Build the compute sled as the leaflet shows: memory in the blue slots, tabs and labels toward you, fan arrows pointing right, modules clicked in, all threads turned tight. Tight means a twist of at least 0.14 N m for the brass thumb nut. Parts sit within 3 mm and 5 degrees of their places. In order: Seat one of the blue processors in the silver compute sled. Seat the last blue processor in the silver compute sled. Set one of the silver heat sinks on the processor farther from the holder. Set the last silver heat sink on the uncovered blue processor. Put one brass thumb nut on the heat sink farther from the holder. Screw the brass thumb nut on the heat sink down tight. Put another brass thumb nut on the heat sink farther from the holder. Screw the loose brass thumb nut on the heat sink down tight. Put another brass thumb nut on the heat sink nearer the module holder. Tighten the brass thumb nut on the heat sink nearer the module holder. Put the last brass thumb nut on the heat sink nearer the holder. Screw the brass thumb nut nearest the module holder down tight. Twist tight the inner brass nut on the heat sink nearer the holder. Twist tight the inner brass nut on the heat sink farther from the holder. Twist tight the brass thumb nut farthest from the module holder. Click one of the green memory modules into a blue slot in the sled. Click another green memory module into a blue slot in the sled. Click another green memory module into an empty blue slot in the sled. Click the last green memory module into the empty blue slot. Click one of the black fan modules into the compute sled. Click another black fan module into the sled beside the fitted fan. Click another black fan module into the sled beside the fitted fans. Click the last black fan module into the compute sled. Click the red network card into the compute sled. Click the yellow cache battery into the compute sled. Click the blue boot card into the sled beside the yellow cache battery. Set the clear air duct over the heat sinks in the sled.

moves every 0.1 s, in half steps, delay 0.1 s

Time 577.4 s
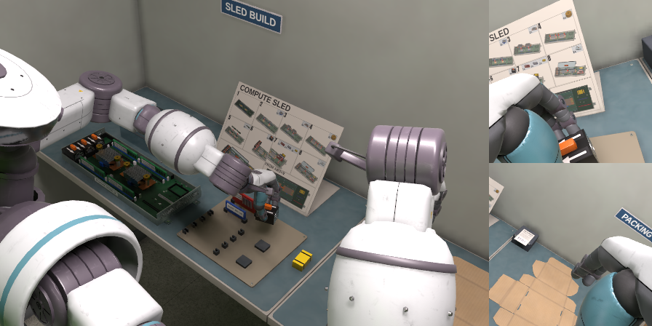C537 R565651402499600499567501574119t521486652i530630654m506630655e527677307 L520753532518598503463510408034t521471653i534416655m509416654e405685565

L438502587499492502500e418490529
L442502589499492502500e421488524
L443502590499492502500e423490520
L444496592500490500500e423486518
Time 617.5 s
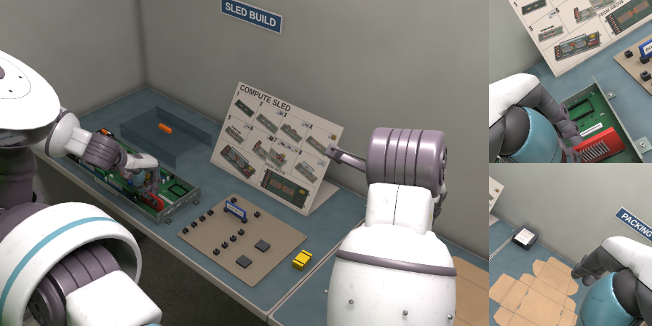C537 R565651401499600499567501574119t521486652i530630654m506630655e527677307 L432766563505600505438507422000t520452653i533433655m508431654e305679562

L496518502
L496512502
L496506502
L496500502
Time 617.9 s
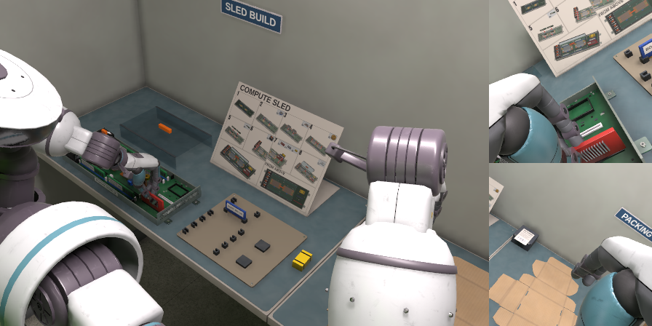C537 R565651402500600499567501574119t521486652i530630654m506630655e527677307 L432766563505600504438506422000t520452653i533433655m508431654e304679562

L496500502
L496500502
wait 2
L496502502t503476491i498513495m500511495
L496504502t501492498i499505499m500504499
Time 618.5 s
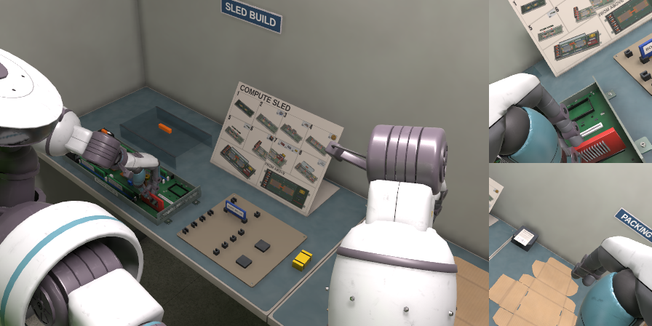C537 R565651402500600499567501574119t521486652i530630654m506630655e527677307 L432766563505600504438506421000t520452653i534433655m509431654e304679562

Lt500501500i499500500m499500500
Li499499500m499499500
L496502502
L497498501t500500499i500499499m500499499
L497486501t500502499i500497499m500497499
